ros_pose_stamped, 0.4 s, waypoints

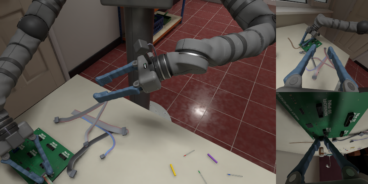R 749 -158 33, 33 57 -75, -90 44 -6, 14. L 566 -8 233, 18 -90 -39, -97 -22 8, 44. Camera 913 159 593, -69 -13 -71, -17 98 -1
right_pose: {position: {x: 0.7495, y: -0.1585, z: 0.0325}, orientation: {x: -0.505, y: 0.788, z: 0.161, w: 0.313}}
right_gripper: {position: 0.0136}
left_pose: {position: {x: 0.5665, y: -0.0079, z: 0.2325}, orientation: {x: 0.666, y: -0.504, z: 0.410, w: 0.367}}
left_gripper: {position: 0.0440}

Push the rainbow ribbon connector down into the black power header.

right_pose: {position: {x: 0.7496, y: -0.1595, z: 0.0302}, orientation: {x: -0.505, y: 0.788, z: 0.161, w: 0.314}}
right_gripper: {position: 0.0287}
left_pose: {position: {x: 0.5672, y: -0.0081, z: 0.2320}, orientation: {x: 0.666, y: -0.503, z: 0.410, w: 0.366}}
